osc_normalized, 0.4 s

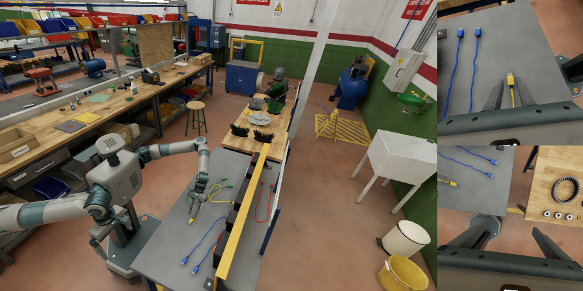R 455 -382 364, 0 0 -100, 0 -100 0, 128. L 577 42 63, -5 -49 -87, -99 10 0, 36. Base. Camera 978 -636 1210, -27 76 -59, 93 37 5

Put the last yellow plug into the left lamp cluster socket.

[0.000, 0.000, 0.000, 0.000, 0.000, 0.000, -1.00, -0.003, -0.031, -0.212, 0.000, 0.000, 0.000, 0.44, 0.000, 0.000, 0.000]
